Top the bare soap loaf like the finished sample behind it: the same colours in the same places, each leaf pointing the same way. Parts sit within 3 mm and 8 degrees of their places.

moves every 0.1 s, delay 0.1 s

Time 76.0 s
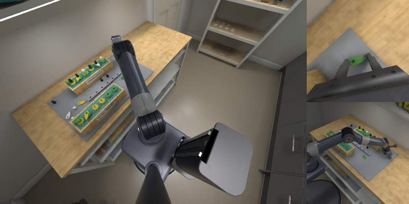C562 R416665456479589540588499547056e460583360

R503477457498507500500
R505479443498510500500
R506481438497512499500
R505483435497514499500
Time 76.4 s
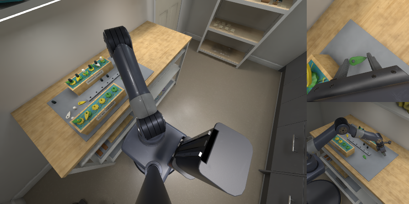C562 R418656437483590540593501537056e460565350

R504484433497515499500
R504485434497515499500
R503484434498516499500
R502485435498517499500
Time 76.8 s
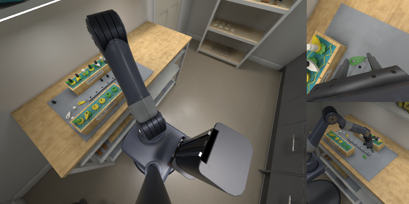C562 R420649409493591540599500516056e461546332

R501485434498518499500
R500486435499518499500
R498486435500518499500
R496486434500518499500
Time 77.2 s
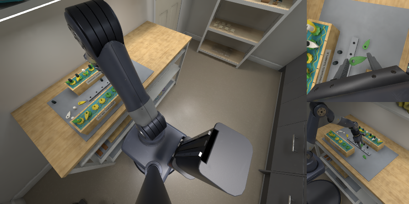C562 R420643381505592539599499489056e462536314

R494487435500517499500
R492488436501516499500
R490488436502516499500
R488489436501515499500
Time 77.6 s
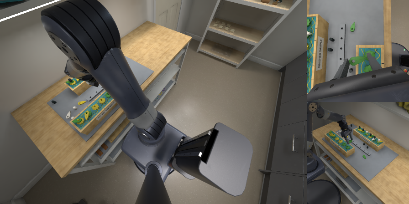C562 R417637350516591539593499463056e464530296

R485490435501514499500
R483494439502513499500
R482499445501511499500
R484507457501507500500
